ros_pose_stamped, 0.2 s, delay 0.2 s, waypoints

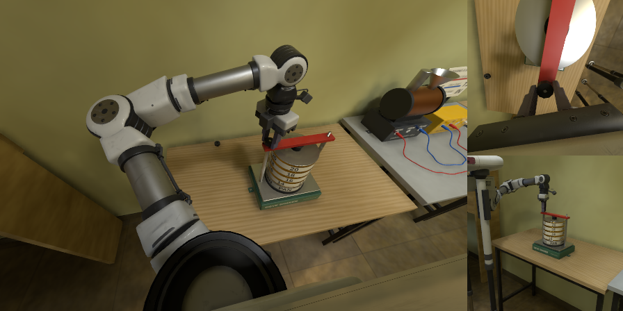R 587 -202 301, 0 0 -100, -91 -40 0, 31. Base. Camera 245 -16 675, 63 -13 -77, -20 -98 0
pose: {position: {x: 0.5872, y: -0.2018, z: 0.3011}, orientation: {x: 0.838, y: -0.545, z: 0.002, w: 0.000}}
gripper: {position: 0.0307}
base: {forward: 0.0000, left: 0.0000, turn_left: 0.000}

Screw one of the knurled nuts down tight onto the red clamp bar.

pose: {position: {x: 0.5879, y: -0.2020, z: 0.3024}, orientation: {x: 0.840, y: -0.543, z: 0.005, w: 0.002}}
gripper: {position: 0.0407}
base: {forward: 0.0004, left: 0.0001, turn_left: 0.000}
